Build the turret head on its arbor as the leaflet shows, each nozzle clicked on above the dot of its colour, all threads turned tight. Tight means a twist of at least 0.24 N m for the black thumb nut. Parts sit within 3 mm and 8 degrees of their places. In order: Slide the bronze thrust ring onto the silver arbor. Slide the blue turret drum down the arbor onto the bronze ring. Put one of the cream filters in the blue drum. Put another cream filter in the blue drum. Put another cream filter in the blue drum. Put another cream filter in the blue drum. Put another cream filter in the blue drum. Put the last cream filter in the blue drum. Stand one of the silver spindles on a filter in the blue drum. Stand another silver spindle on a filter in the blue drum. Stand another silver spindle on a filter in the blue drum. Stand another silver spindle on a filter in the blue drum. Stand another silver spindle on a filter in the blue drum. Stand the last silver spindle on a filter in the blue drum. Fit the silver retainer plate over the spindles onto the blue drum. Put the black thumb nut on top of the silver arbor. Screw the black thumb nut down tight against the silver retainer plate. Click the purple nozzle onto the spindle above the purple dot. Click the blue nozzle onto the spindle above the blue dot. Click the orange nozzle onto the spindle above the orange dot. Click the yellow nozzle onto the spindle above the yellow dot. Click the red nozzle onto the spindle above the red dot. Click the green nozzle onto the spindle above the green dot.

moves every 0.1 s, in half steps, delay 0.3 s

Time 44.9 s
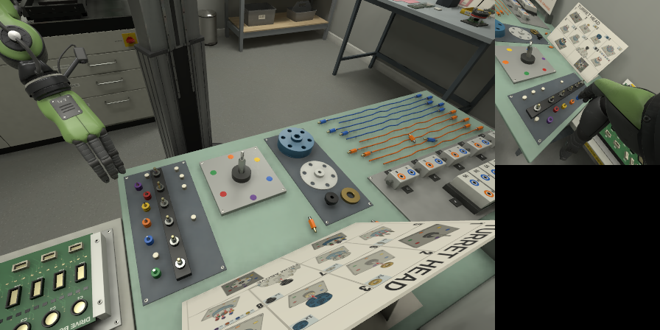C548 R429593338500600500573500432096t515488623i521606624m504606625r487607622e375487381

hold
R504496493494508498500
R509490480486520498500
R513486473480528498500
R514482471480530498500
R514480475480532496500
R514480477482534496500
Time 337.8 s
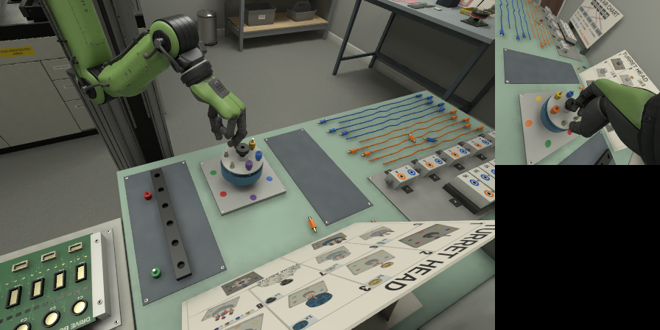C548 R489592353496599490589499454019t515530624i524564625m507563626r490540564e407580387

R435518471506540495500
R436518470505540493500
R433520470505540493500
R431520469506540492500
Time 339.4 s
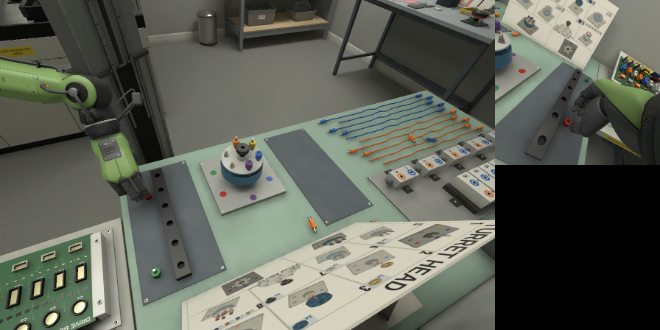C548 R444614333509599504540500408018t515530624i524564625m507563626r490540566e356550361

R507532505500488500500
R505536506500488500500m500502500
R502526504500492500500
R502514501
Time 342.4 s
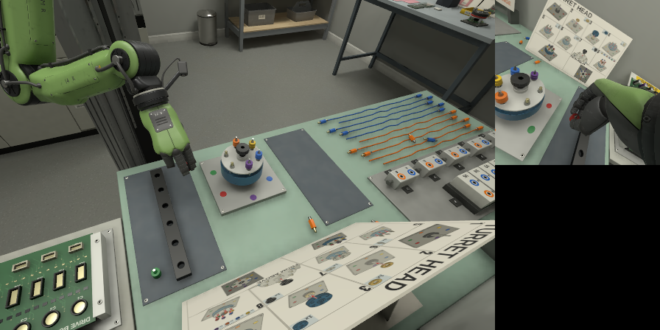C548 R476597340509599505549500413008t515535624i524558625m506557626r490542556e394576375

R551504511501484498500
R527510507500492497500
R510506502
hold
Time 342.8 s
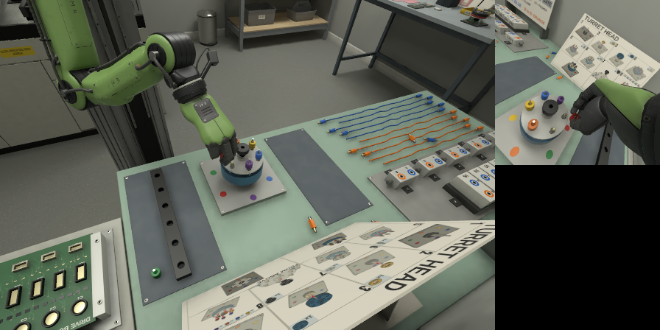C548 R493594344507600507564500423008t515535624i524558625m506557626r490543556e410578379

R499500502500500500500
hold
R500502500
R500506497
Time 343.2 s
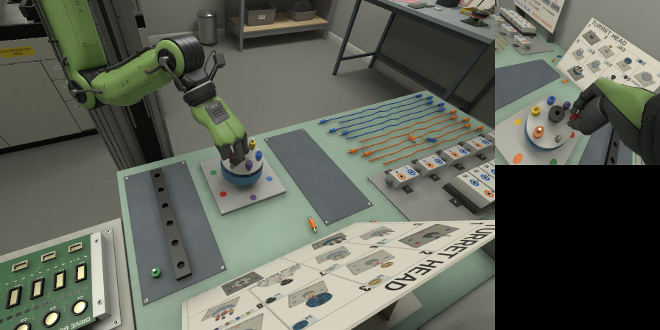C548 R496595344508599507566500425008t515535624i524558625m506557626r490543556e412578381

R498510496
R498512499
R500512500
R500510500
R500508500
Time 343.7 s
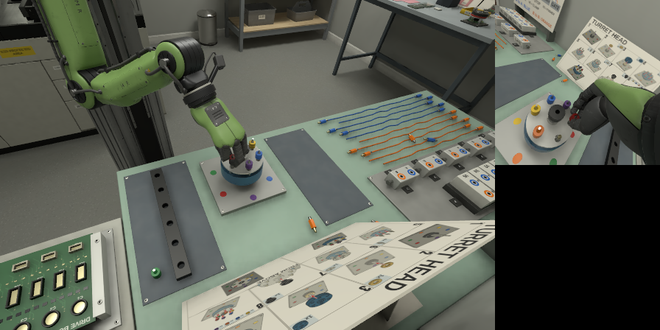C548 R496596344508599507566500425008t515535624i524558625m506557626r490543556e412578381

hold
hold
R500514500
R500520500
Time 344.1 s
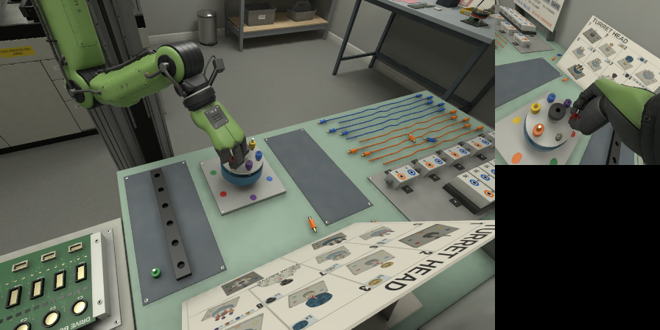C548 R496598344508599507566499425008t515535624i524558625m506557626r490543556e411578381

R500524500
R500524500
R500522500
R498514499500500503500
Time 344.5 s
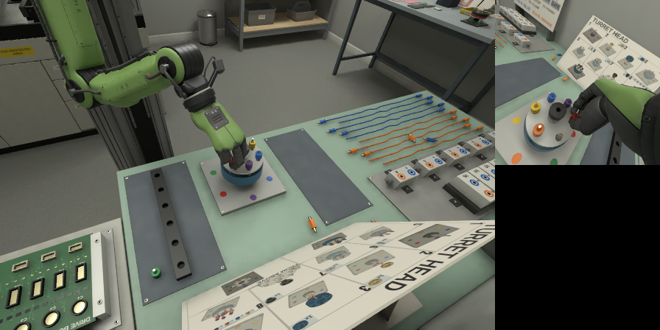C548 R496598344509599506567499425008t515535624i524558625m506557625r490543556e411579381

R498504499
R500496500
R500494500
Rt502518494i498491497m499490496r500501500
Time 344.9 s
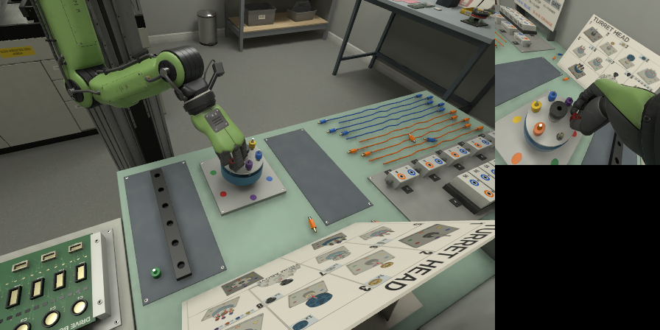C548 R496600344509599507567499426008t515534624i524557625m506557625r490543556e410579382

Rt502515495i498492497m499492496
R500496500t502517494i498491496m499491495
Rt502519493i498490496m500490495
R500498500t501516495i498492497m500492496
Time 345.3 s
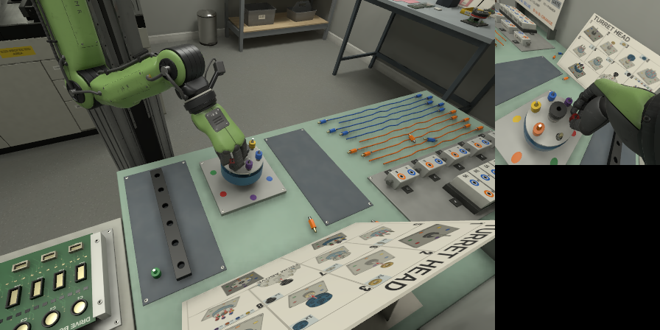C548 R496599344508599507567500425008t515534624i524558626m506557626r490543556e411579381

Rt500505498i499497499m500498499
Rt500499500i500501500m500501500
Rt500498500i500502500m500503500
R500496500500502500500t500497500i500503500m500504500
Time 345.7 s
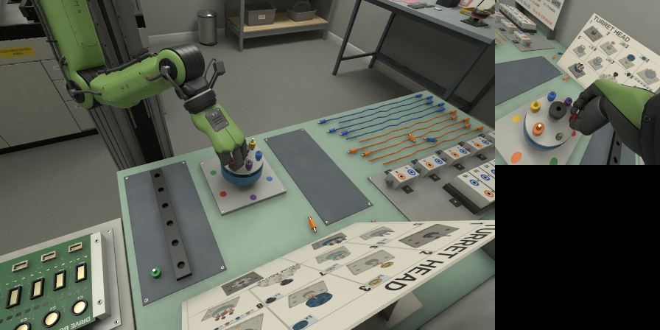C548 R496599344508599507567500425008t516534624i524558625m506557625r490543556e411579381

R494484491500506500500t500497500i500503500
R486474478500514500500
R470482455500526500500t499500500i500503500m500503500r500498504
R457498433500536500500t500501500i500502500r500497506
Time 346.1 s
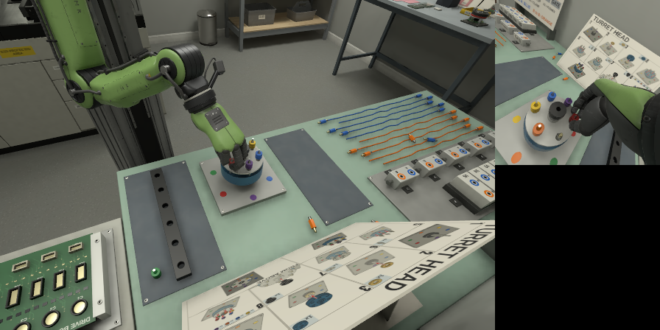C548 R496599344508599507566500425014t515531624i524560625m506560625r490543556e411579381

R449512423500540500500i500501500r500497507
R447518422500540500500r500499505
R449520423499540502500r500500504
R449520423499540502500
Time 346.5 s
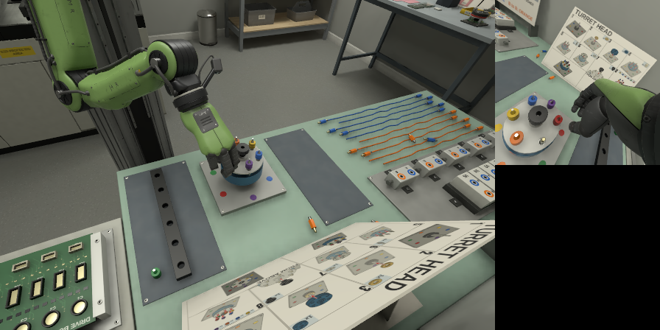C548 R489596333510599505550500413019t515530624i524564625m506563625r490541561e405575370

R451518424500540500500
R451518427500540500500
R453518428500540500500
R453516431500540500500
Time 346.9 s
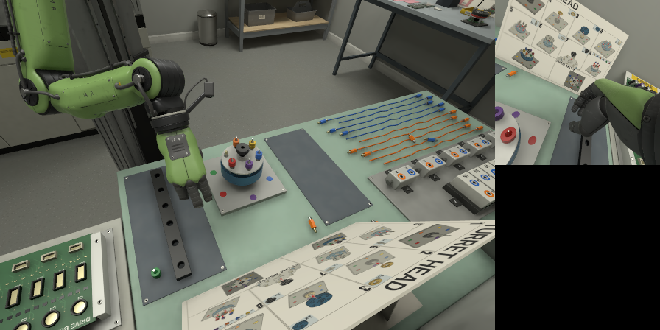C548 R479600317510599503523500403018t515530624i524564625m506564625r490540565e398570360

R455516432499540502500
R455520435499540502500
R457532436500534500500
R461540441500526500500
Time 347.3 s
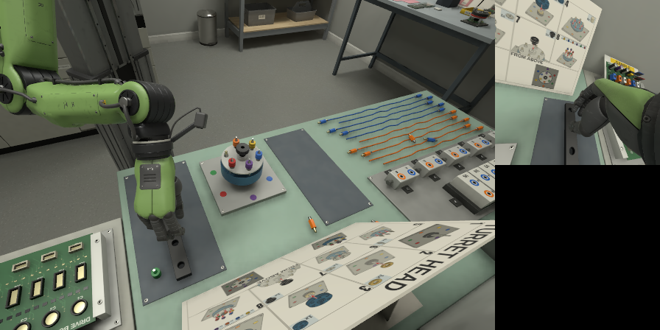C548 R470604303511599500494500400018t515530624i524564625m506564625r490540566e396566354

R473536462
R485528482500500500500
hold
R497504500
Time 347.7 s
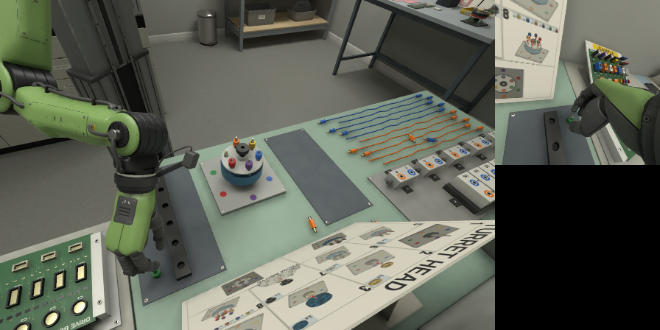C548 R461611290510599497472500404018t515530624i524564625m506564625r490540566e397564351

hold
R500500500500500500500
R501502498500498500500t500498500i500502500m500502500
R504516501500490500500
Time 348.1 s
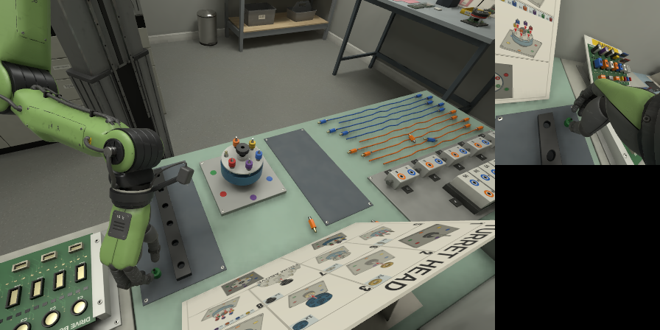C548 R460614289510599497473500404018t515530624i524564625m506564625r490540566e397564351

R507530500500482500500
R506534502500482500500
R503526500500488500500
R500516500500494500500
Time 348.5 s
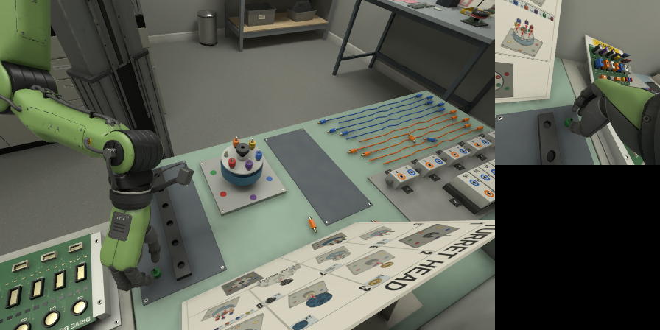C548 R461615289510599497476500403021t515529624i524565625m506565625r490540566e397564351

hold
hold
hold
Rt500505500i500495500m500495500
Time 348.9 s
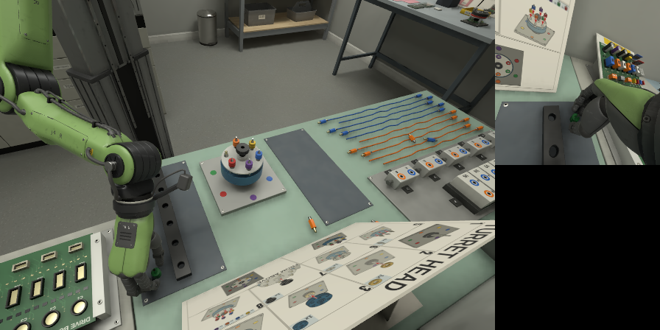C548 R462621289510599499485500401022t515528624i524566625m506566625r490540566e396565353

hold
Ri500494500m500495500
Rt500504500i500494500m500495500
Rt500504500i500494500m500495500
Rt499500500i500497500m500499500
